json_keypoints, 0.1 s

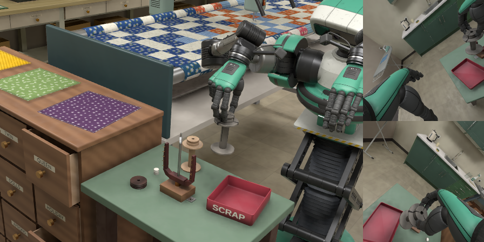R 631 -151 280, 0 -1 -100, 100 -6 0, 31, tips 15 23 124, 24 69 125, 6 69 125, -10 42 56, -22 41 51. L 525 103 308, 0 0 -100, -100 0 0, 96, tips 15 12 123, 21 -106 124, 4 -106 125, -13 -107 122, -28 -104 102. Base. Camera 1645 346 780, -76 -48 -43, -55 83 6
{"right": {"points": [631.2, -149.8, 399.9, 606.1, -149.0, 279.9, 656.6, -152.1, 280.0], "thumb": [14.6, 23.4, 124.3], "index": [23.6, 69.3, 125.4], "middle": [5.7, 68.6, 124.5], "ring": [-10.0, 42.1, 56.0], "little": [-21.7, 41.5, 51.1]}, "left": {"points": [525.4, 102.7, 428.4, 467.3, 102.6, 308.4, 583.3, 102.7, 308.3], "thumb": [15.1, 12.0, 123.1], "index": [21.1, -105.7, 124.2], "middle": [4.0, -106.2, 125.3], "ring": [-12.5, -106.9, 121.6], "little": [-28.1, -104.4, 102.2]}, "base": [0.0, 0.0, 0.000]}

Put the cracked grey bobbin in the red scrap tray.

{"right": {"points": [619.8, -116.7, 355.8, 601.7, -115.9, 235.8, 637.6, -118.0, 235.8], "thumb": [16.5, 40.2, 120.3], "index": [22.1, 59.5, 122.6], "middle": [5.7, 61.9, 122.1], "ring": [-10.1, 42.4, 55.8], "little": [-21.3, 41.5, 51.1]}, "left": {"points": [525.0, 102.5, 428.1, 467.0, 102.4, 308.1, 583.0, 102.5, 308.0]}, "base": [-0.1, 0.2, 0.000]}
